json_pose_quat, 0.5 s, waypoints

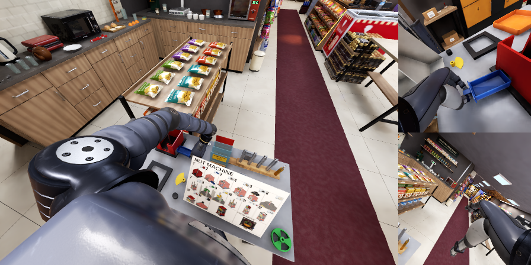R 460 -371 563, 52 24 -82, 74 35 57, 96, tips 15 -12 123, 21 106 124, 4 106 125, -13 107 122, -28 104 102. L 431 322 47, 0 29 -96, 98 17 5, 1, tips 16 -35 124, 16 -58 125, 6 -45 63, -10 -43 56, -22 -42 51. Base. Head 36 52. Camera 111 44 823, 50 36 -79, 58 -81 0
{"right": {"position": [0.460, -0.371, 0.563], "rotation": [0.162, 0.512, 0.805, 0.254], "gripper": 0.096, "thumb": [0.015, -0.012, 0.123], "index": [0.021, 0.106, 0.124], "middle": [0.004, 0.106, 0.125], "ring": [-0.013, 0.107, 0.122], "little": [-0.028, 0.104, 0.102]}, "left": {"position": [0.431, 0.322, 0.047], "rotation": [0.093, -0.635, -0.759, -0.111], "gripper": 0.001, "thumb": [0.016, -0.035, 0.124], "index": [0.016, -0.058, 0.125], "middle": [0.006, -0.045, 0.063], "ring": [-0.010, -0.043, 0.056], "little": [-0.022, -0.042, 0.051]}, "base": [0.000, 0.000, 0.000], "head": [0.624, 0.909]}

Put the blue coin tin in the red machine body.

{"right": {"position": [0.460, -0.370, 0.563]}, "left": {"position": [0.418, 0.326, 0.046], "rotation": [0.055, -0.676, -0.728, -0.103], "gripper": 0.000, "thumb": [0.020, -0.066, 0.110], "index": [0.022, -0.029, 0.110], "middle": [0.006, -0.044, 0.063], "little": [-0.021, -0.042, 0.051]}}
